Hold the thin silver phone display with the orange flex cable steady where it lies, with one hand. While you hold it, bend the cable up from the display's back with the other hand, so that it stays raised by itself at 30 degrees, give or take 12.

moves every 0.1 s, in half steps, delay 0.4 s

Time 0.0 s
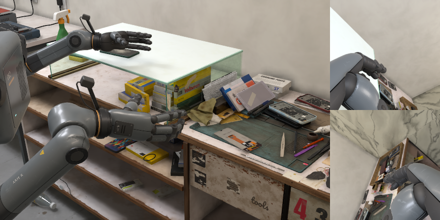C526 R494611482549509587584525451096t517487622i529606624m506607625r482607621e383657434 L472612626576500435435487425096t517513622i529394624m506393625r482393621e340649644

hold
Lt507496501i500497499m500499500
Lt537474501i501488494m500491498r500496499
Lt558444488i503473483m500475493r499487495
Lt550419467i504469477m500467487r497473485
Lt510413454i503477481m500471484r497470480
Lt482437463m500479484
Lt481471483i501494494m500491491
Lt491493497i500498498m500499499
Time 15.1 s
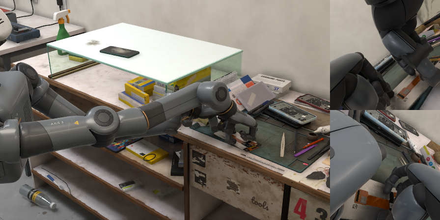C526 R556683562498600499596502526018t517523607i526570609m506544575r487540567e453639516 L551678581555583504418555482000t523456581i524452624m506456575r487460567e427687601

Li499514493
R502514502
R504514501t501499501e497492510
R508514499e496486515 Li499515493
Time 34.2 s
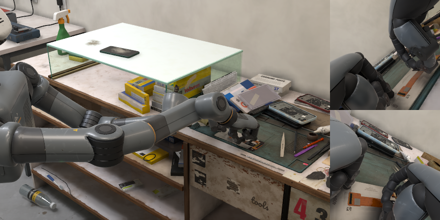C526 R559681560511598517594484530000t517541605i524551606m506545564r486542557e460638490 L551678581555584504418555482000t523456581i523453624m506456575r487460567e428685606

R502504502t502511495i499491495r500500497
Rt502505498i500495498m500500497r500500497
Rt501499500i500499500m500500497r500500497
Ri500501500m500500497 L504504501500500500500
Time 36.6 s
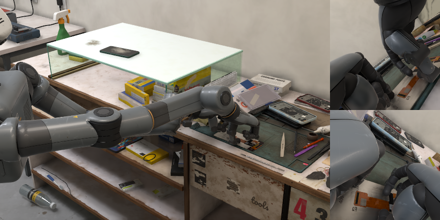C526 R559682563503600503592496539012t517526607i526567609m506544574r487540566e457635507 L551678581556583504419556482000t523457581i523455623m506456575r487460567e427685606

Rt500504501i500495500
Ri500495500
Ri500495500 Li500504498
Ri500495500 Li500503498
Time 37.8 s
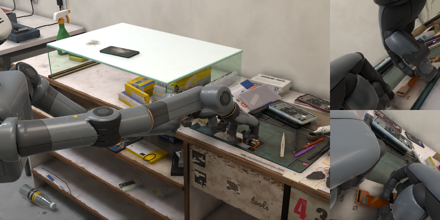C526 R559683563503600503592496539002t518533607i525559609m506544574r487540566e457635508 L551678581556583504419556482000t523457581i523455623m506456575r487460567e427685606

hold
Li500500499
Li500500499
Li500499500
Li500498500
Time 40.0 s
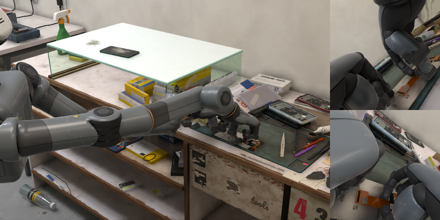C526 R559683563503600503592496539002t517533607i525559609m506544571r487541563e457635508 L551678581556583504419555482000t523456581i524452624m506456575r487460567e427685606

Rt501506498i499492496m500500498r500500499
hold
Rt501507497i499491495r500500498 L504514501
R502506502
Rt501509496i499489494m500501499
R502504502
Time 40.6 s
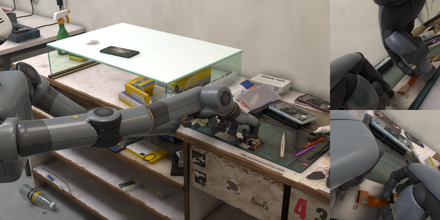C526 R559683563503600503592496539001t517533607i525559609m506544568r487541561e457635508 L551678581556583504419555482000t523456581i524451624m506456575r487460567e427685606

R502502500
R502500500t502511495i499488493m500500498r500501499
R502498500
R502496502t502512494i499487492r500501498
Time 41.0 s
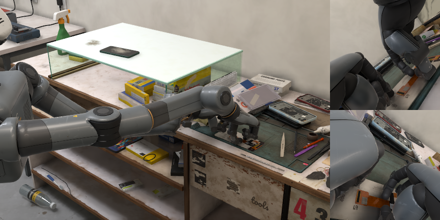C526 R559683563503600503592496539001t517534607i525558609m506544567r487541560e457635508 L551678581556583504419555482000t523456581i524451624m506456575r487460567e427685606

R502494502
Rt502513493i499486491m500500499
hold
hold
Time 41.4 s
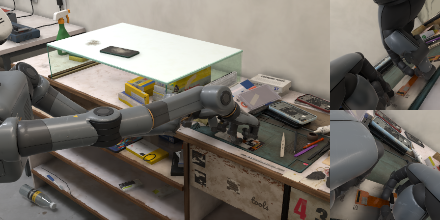C526 R559682563503600503592497539001t517534607i525558609m506544565r487542559e457635508 L551678581556583504419555482000t523456581i524451624m506456575r487460567e427685606

R500496500500500500500
R500496500498502500500
R498496498498506500500
R494496499498510500500
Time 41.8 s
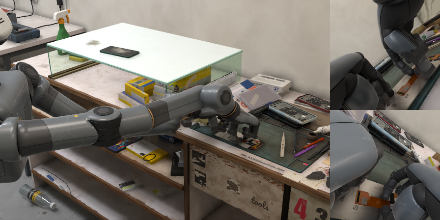C526 R559682563503600503592497539001t516534607i525558609m506544564r486542557e457635508 L551678581556583504419555482000t523456581i524450625m506456575r487460567e427685606

R494498497498512500500
R494498499498510502500
R496498501498508502500
R496498501498506500500
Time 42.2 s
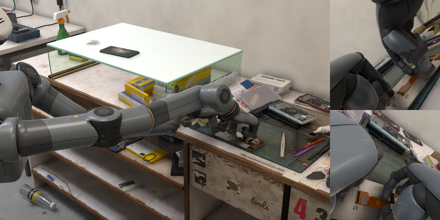C526 R558682563502600502593497535000t516534607i525558609m506544564r486542557e457634507 L551678581556583504419556482000t523456581i524451625m506456575r487460567e427685606

R498500500498504500500
hold
hold
hold
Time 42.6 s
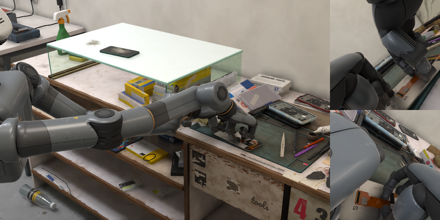C526 R557682562501600501596498528000t516534607i525558609m506544564r486542557e458635504 L551678581556583504419556482000t523456581i524451624m506456575r487460567e427685606

hold
R500502502 L504518501
R500504502 L502522502
R502504502 L502526502
L503528504
L505530503
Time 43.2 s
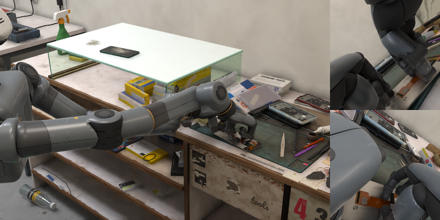C526 R557682562501600501596499527000t516534607i525558609m506544564r486542557e458635504 L551678581556583504419556482000t523456581i524451624m506456575r487460567e427685606

hold
hold
R502504502t502507497i499493497 Li500496501
R502506502t500500501i500499500
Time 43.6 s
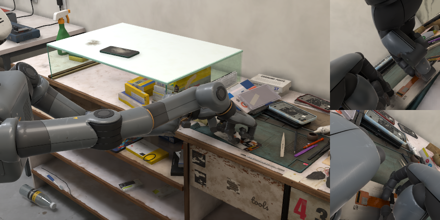C526 R557682562501600501596499527000t516534607i525558609m506544564r486542557e458635505 L551678581556582504419556483000t523456581i524450625m506456575r487460567e427686606

Rt500499500i500501500
Rt500498500i500502500 Li500497500
Rt500497500i500503500
R504504501t500496500i500503500 Li500498500
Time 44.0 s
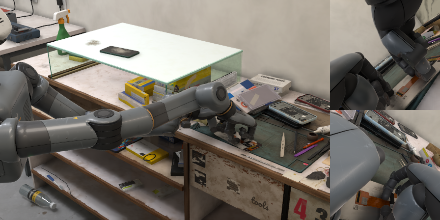C526 R557682562501600501596499527000t516534608i525558609m506544564r486542557e458635504 L551678581557582504419556483000t523456581i524449625m506456575r487460567e426686606

R504504501t500493501i500506499m500499504r500499503
R504504501t501495500i501504499m500500506r500498506 Li500499500
Rt501498500i500502500m500500506r500498507
Rm500500506r500499505
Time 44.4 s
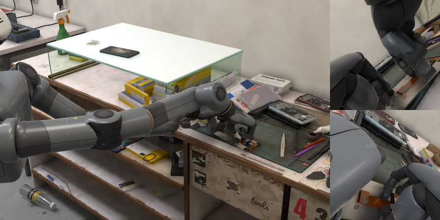C526 R556682562501600501596499527003t516533607i525560610m506544564r486542557e458635504 L551678581557582504419556483000t523456581i524449625m506456575r487460567e426686606

Rt500501500r500500503 Li500499500
Rm500500503r500500502
R506506501 Li500499499
R508508501m500500501
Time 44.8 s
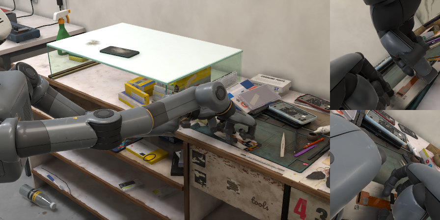C526 R556682562501600500596499527010t517528607i526565609m506544571r487540564e458635505 L551678581557582504419556483000t523456581i524450625m506456575r487460567e426686606

R506508501 Li500500499
R506508499
hold
Rt501500501
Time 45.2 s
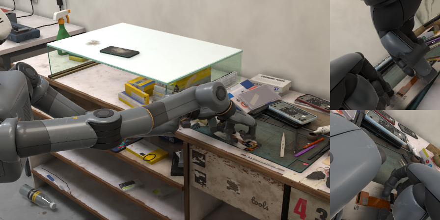C526 R557682562501600500596499527009t517528607i526564609m506544574r487540566e458635505 L551678581557582504419556483000t523456581i524450625m506456575r487460567e427686606

Rt501501501i500497500
R504504499t500504501i499495500
R504498499t500504500i500495500 Li500500499
R505498495i500495500 Li500500499
R507498491t500502500
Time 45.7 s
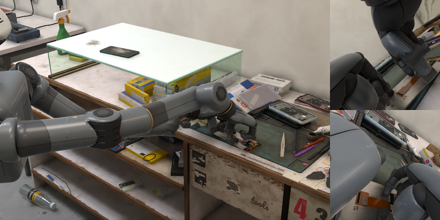C526 R557682562501600500596499527009t517529607i526564609m506544575r487540566e457635506 L551678581557582504419556483000t523456581i524450625m506456575r487460567e427686606

R508502487t500498500i500499500 Li500500499
R508506485498500502500t500504498i499495497m500500499r500500499
R510510485t501509496i499491495m500500497r500500497 Li500500499
R510512486t500503500i500501500m500500501r500500501 Li500500499
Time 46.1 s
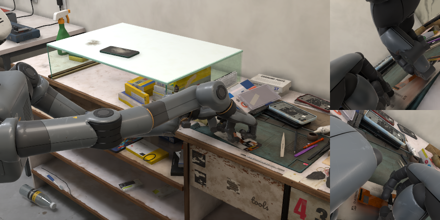C526 R557681561501600500596498527002t517532608i525558609m506544575r487540566e458635505 L551678581557582504419556482000t523456581i524450625m506456575r487460567e427686606

R507514491500500502500i500504502 Li500500499
R505514495m500500502r500500502 Li500500499
Li500500499
Li500500499
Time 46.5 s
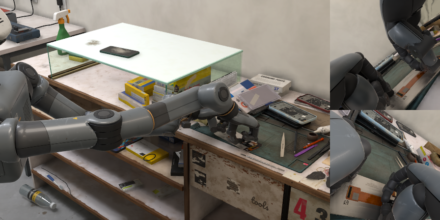C526 R558682558501600500596499527000t518538605i524551606m506544573r487540565e458635503 L551678581557582504419556482000t523456581i524450625m506456575r487460567e427686606

Ri500502502 Li500500499
Rt499499502 Li500500499
Ri500503502 Li500500499
R506512501t499498502i500503502
hold
R508514503 Li500501499
Li500501499
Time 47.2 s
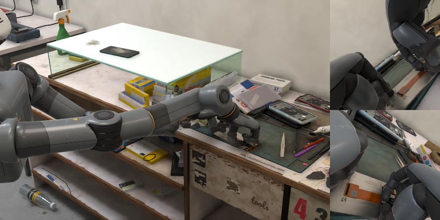C526 R558682557500600500596500527000t518537607i525556608m506544575r487540567e458635503 L551678581557582504419556482000t523456581i524450625m506456575r487460567e427686606

R506516503i500502502
R506516503 Li500501499
Li500501499
Li500501499
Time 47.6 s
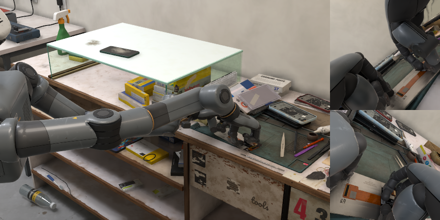C526 R559682557501600500596499527000t517536608i525557609m506544575r487540567e458635505 L551678581557582504419557482000t523456581i524450625m506456575r487460567e427686606

Li500501499
Rt500500501 Li500501499
R506516501 Li500501499
R506516503500500500500 Li500501499
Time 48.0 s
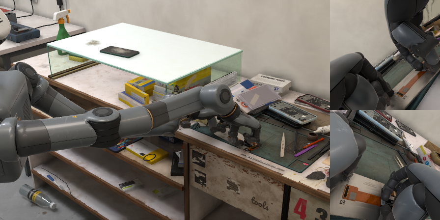C526 R559682558501600500596499527000t517535608i525557609m506544575r487540567e457635507 L551678581557582504419557482000t523456581i524450625m506456575r487460567e427686606

R508516503502500500500t500501501 Li500501499
R508514503502500500500i500502501 Li500501499
R507514505502500500500t501502500
R506514503502500500500i500502500 Li500502499
Rt501503500i500501500
R505514503500500500500
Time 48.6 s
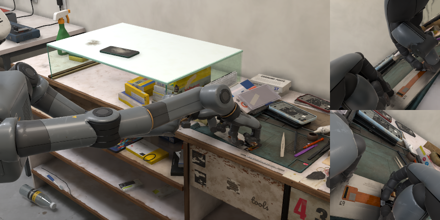C526 R559682558501600501596499527000t517534608i525557610m506544575r487540567e457635507 L551678581557582504419557482000t523456581i524450625m506456575r487460567e427686606

Rt502504500
Ri500499499
Rt502504499i500498499
R505514503502500500500 L504532501
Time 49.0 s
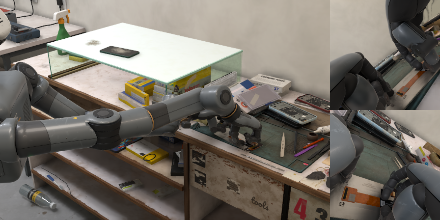C526 R560682558502600502596497527000t517534608i525559610m506544575r487540567e457635506 L551678581557582504419557482000t523456581i524450625m506456575r487460567e427686606

R505514503506500497500 L504534501
R505514503507500495500 L504536501i500503498
R505514503509500495500t502503499e506504459 L506538503
R505516503509500495500 L506538503i500504498
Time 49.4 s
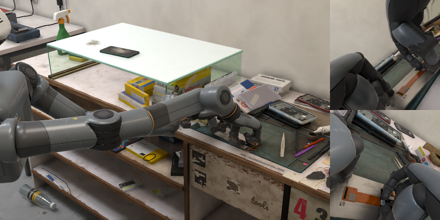C526 R560682558502600502596497527000t517535608i525558609m506544575r487540567e458635505 L551678581557582504419557482000t523456581i524450625m506456575r487460567e427686606

R505516503510500497500 L506540503
Li500504498
Li500504498
R507516505502500500500t502502500 Li500505498
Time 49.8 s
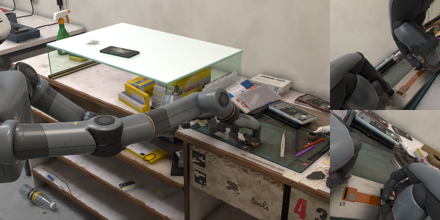C526 R560682558506600507596492527000t517536608i525557609m506544575r487540567e459636497 L551678581557582504420557482000t523456581i524449625m506456575r487460567e426686606

hold
hold
R505516505504500499500t502502500 Li500505497
R505514503508500497500 Li500506497
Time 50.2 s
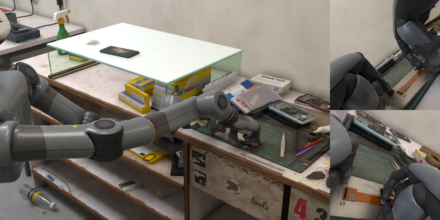C526 R560682558508599511596489526000t517536607i525557609m506544575r487540567e460637493 L551678581557582504420557482000t523456581i524449625m506456575r487460567e426686606

R505514503512500496500
R505514503512500496500
hold
R507514505504500499500t502501500 Li499506497
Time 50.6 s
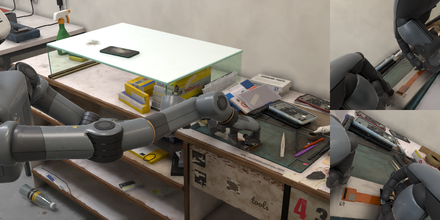C526 R560682558509599513596488526000t517536607i525557609m506544575r487540567e460637492 L551678581557582504420557482000t523456581i524449625m506456575r487460567e426686606

Li499507497
hold
hold
R505512505
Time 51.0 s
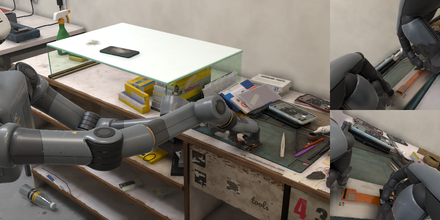C526 R560682558512597519595484525000t518537607i525557609m506544575r487540567e460639487 L551678581557582504420557482000t523456581i524449625m506456575r487460567e426686606

R505508505t501501500 Li499507497
R507506505503500504500 Li499507497
R507502505505500505500 Li499507497
R506500503507500505500 Li499507497
R505500503507500505500 Li499507497
R504502501t501501499 Li499507497
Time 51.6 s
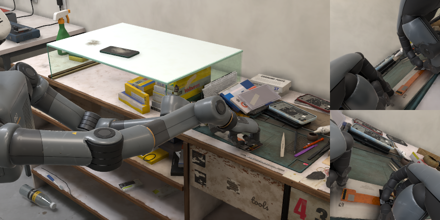C526 R560682558512597520595483525000t518536608i525557609m506544575r487540567e460639486 L551678581557582504420557482000t523456581i524450625m506456575r487460567e426686606

Rt499499500 Li499507497
Li499507497
Li499507497
Li499508497
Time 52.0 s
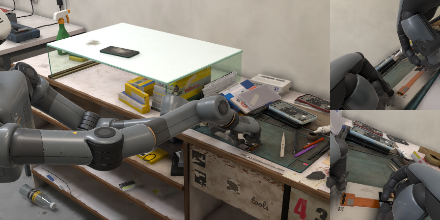C526 R560681558508597524596485524000t518537608i525557609m506544575r487540567e460639487 L551678581557582504420557482000t523456581i524450625m506456575r487460567e426686606

hold
hold
R506508499 Li499508496
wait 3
R504506501494498503500
R504506501488498504500
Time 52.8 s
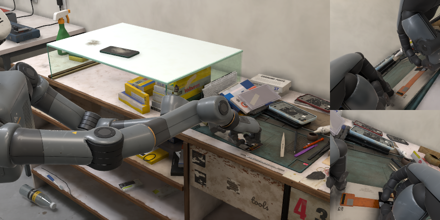C526 R560681558508597524596486524000t517536608i525557609m506544575r487540567e460639487 L551678581557582504420557482000t523456581i524450625m506456575r487460567e426686606

R502506502482496504500
R502506500479496507500
R504510499477496507500
R504510501477496507500
R505514503482498504500
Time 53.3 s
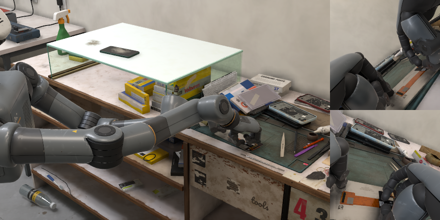C526 R560681558507598521596488525000t517536608i525557609m506544575r487540567e460638489 L551678581557582504420557482000t523456581i524450625m506456575r487460567e426686606

R505516503488498504500
R506516501
hold
R508516503
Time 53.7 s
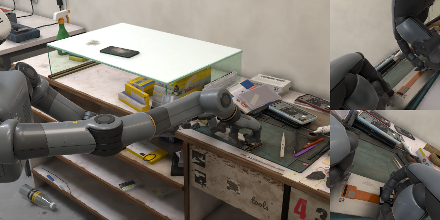C526 R559682557502600505595497530000t517536608i525557609m506544575r487540567e459635499 L551678581557582504420557482000t523456581i524450625m506456575r487460567e426686606

hold
R508516503i500501501
R508516503
R508516503500500500500
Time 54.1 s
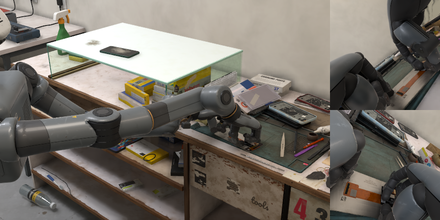C526 R559682557501600500595499531000t517536607i525557608m506544575r487540567e458635506 L551678581557582504420557482000t523456581i524450625m506456575r487460567e426686606

R509514505502500500500i500502502 Li499508496
R508514503504500499500t500500502
R508514503504502499500
Ri500502501
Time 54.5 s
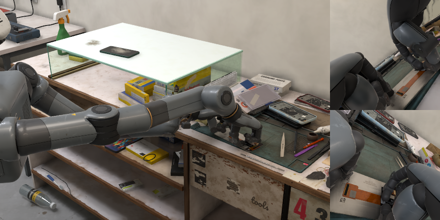C526 R560682558501600500595499531000t517536607i525556608m506544575r487540567e456634510 L551678581557582504420557482000t523456581i524450625m506456575r487460567e426686606

R506516503502500500500
Rt501502500 Li499508496
Ri500499499 Li499508496
Rt501503500 Li499508496
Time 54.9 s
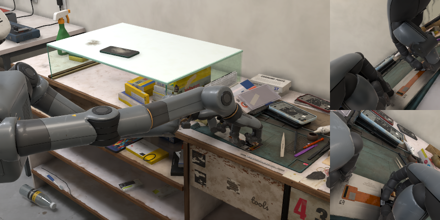C526 R560682558502600502595497531000t517535608i525557609m506544575r487540567e457635508 L551678581557582504420557482000t523456581i524450625m506456575r487460567e426686606

Li499508496
hold
R508516503504500499500t502504500
R508516503506500497500
R506518501508500497500
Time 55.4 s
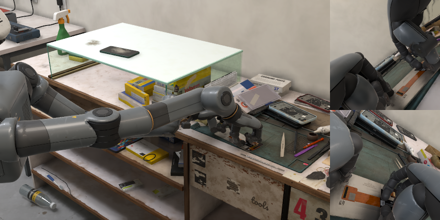C526 R560682558503600503595496531000t516534608i525557609m506544575r487540567e457635506 L551678581558582504420557482000t523456581i524450625m506456575r487460567e426686606

R506518501510500497500t502505499 Li499509496
R506520501511502494500
R506520503511502494500t502505499
R506520503512500496500
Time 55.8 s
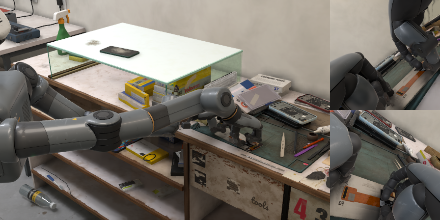C526 R560682558504600505595494531000t517534608i525557609m506544575r487540567e458635503 L551678581558582504420557482000t523456581i524450625m506456575r487460567e426686606

R506520503512500496500t502505499
R506518501514500496500
R506518501514500496500t502506499
R506518503514500496500
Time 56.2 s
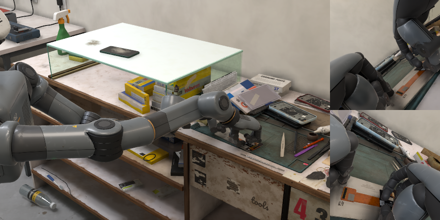C526 R560682558509599512595488530000t517535608i525557609m506544575r487540567e460637494 L551678581557582504420557482000t523456581i524450625m506456575r487460567e426686606

R506516503516500496500t501504499
R506516503514502496500e499510478 Li499509496
R506516503512502498500 Li499509496
R506516503508500499500 Li499509496
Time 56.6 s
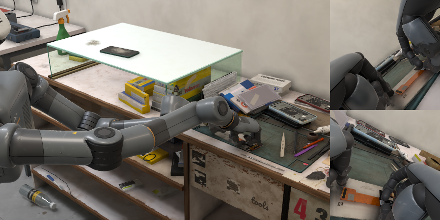C526 R560682558512597521594482528000t518537608i525557609m506544575r487540567e460640488 L551678581557582504420557482000t523456581i524450625m506456575r487460567e426686606

Rt501502500 Li499509496
Rt501501500 Li499509496
Li499509496
Rt501500501 Li499509496
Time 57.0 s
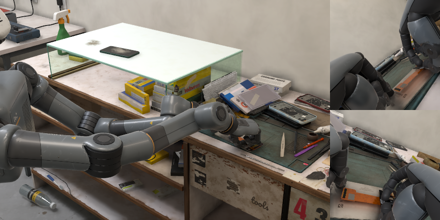C526 R560682558515595529594477526000t518538607i525557609m506544575r487540567e460641483 L551678581558582504420557482000t523456581i524450625m506456575r487460567e426686606

R506514503t500500501 Li499509496
R508510503t500499502 Li499509496
R508506503503500504500 Li499509496
R506504503505500505500 Li499509496
R506504501509500507500t500500501 Li499509496
R508502499511502509500 Li499509496
R508504499507502507500 Li499509496
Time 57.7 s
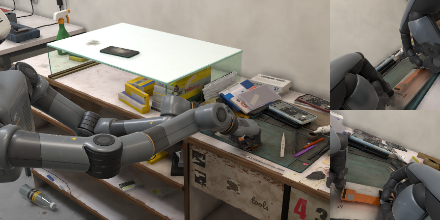C526 R561682558515594530594477526000t518537607i525557609m506544575r487540567e459642483 L551678581558582504420557482000t523456581i524450625m506456575r487460567e426686606

R506504501503500504500 Li499509496
Li499509496
Rt500501499 Li499509496
Li499509496
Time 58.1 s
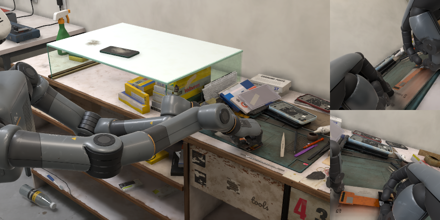C526 R561681558511593536595480524000t518536609i525557609m506544575r487540567e460641483 L551678581557582504420557482000t523456581i524450625m506456575r487460567e426686606

R506506501503500504500 Li499509496
R506504501507500505500t500501499 Li499509496
R508500501509500509500 Li499509496
R508500499514502512500 Li499509496
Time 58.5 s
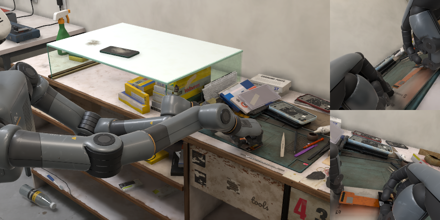C526 R561681558510593536595481524000t517536608i525557609m506544575r487540567e460641483 L551678581557582504420557482000t523456581i524450625m506456575r487460567e426686606

R510498497516502514500 Li499509496
R510498497516500514500t501502499 Li499509496
R510498497514500514500 Li499509496
R510500497514500512500 Li499509496
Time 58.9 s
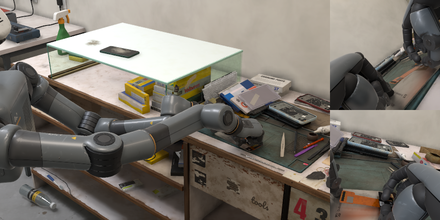C526 R561680558506591541596484523000t517535608i525557609m506544575r487540567e460641484 L551678581557582504420557482000t523456581i524450625m506456575r487460567e426686606

R510500497512502511500 Li499509496
R508500497510502511500 Li499510496
R508502499507500507500
R508504501505500505500
